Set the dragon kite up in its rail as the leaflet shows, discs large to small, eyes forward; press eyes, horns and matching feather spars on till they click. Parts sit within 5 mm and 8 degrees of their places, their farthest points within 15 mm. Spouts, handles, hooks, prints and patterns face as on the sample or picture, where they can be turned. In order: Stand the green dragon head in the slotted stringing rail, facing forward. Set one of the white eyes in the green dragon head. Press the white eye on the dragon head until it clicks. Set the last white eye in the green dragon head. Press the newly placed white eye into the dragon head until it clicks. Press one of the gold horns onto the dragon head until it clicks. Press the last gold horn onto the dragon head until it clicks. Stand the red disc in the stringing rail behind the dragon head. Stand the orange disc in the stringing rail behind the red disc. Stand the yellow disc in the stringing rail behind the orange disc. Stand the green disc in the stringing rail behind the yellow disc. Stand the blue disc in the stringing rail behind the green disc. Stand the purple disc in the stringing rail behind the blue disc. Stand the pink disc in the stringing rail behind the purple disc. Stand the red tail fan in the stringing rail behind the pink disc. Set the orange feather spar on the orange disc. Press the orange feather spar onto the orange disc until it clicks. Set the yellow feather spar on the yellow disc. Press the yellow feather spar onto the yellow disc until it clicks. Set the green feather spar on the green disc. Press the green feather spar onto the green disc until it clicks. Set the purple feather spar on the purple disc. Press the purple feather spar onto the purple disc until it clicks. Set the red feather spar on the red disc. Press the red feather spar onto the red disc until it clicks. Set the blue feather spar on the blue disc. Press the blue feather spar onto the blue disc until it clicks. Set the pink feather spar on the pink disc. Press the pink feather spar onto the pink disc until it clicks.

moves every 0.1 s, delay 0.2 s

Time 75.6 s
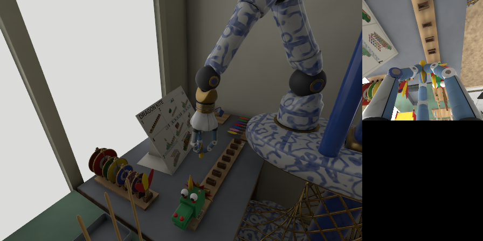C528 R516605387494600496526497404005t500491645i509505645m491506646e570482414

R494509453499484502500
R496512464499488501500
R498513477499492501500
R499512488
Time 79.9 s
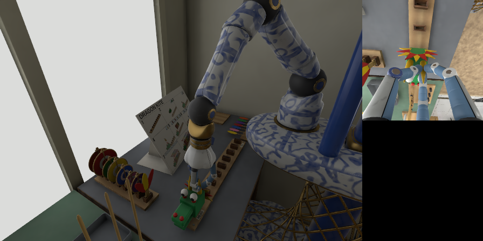C528 R512618361498600494553496416005t500491644i509506645m491507645e555496401

R500499500
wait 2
R501499499t500517490i478487484m522486484
Rt500500499i499500500m501500500
R500499500t500499500i500501500m500501500
Rt500499500i501501500m499501500
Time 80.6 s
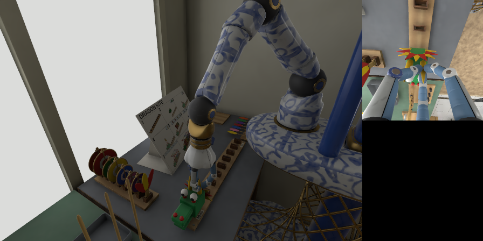C528 R512618361498600494553496415005t500491645i509506645m490506645e555496401

Rt500499499i501501499m499501499
Rt500498499i501501499m499501499
Rt500494500i504502500m496502500
Rt500494502i505502501m495502501
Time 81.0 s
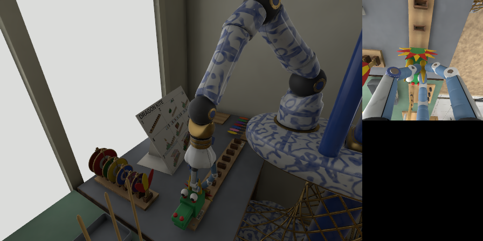C528 R512618361498600494553496415011t500488645i512507646m488508646e555496401

Rt500495502
Rt500497501
R501495500
R501486500
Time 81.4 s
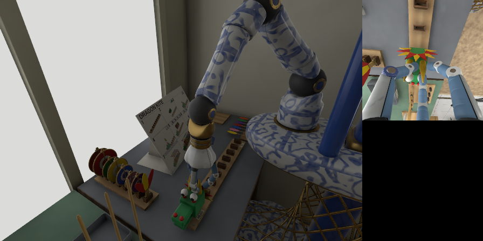C528 R512618361498600494553496415021t500482646i516509646m484510646e555496401

R500478500
R500475500
R502478502
R504484507
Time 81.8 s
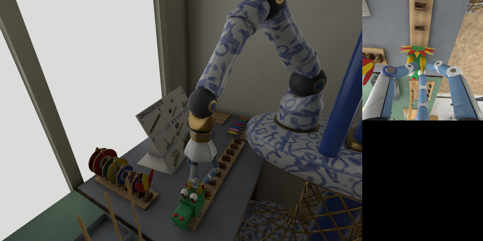C528 R512611361498600494553496415023t500481646i517510646m483510646e558493402

R509487515
R516486525
R521486532
R522488535
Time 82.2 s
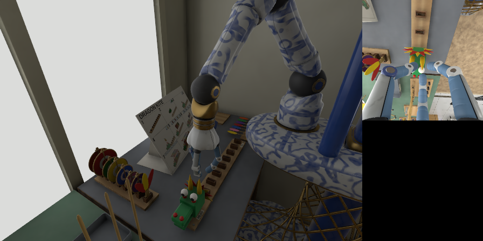C528 R515604365498600494553496415023t500481646i517510646m483510646e563488406

R522490537
R524491540
R524494539
R523497534
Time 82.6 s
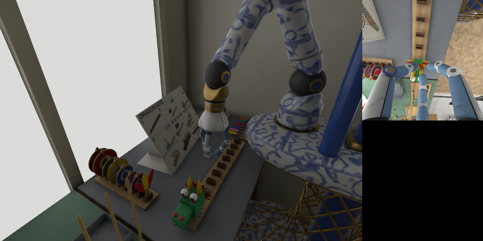C528 R524599381497600494553496415023t500481646i517510646m483510646e574480414

R517502525
R511506515
R505506507
hold
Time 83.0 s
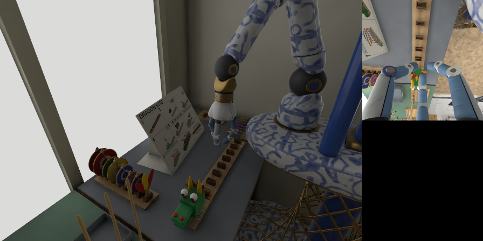C528 R533599393498600494553496415023t500481646i517510646m483510646e584475419

hold
R500500500
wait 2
R500500500
R500501500
hold
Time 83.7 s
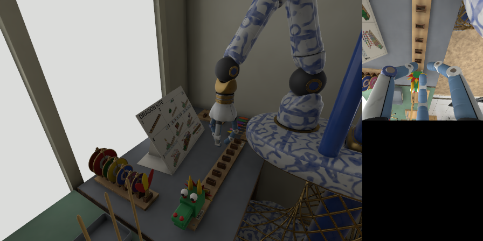C528 R534600394498600494553496415023t500481646i517510646m483510646e584475420

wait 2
B500501500
B498506502
B496512504
B495518506
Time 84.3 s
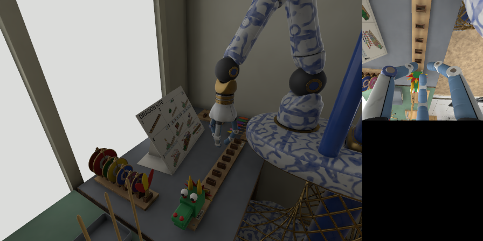C528 R534600394498600494553496416023t500481646i517510646m483510646e583476419

B494524507
B492530508
B490534510
B489537511
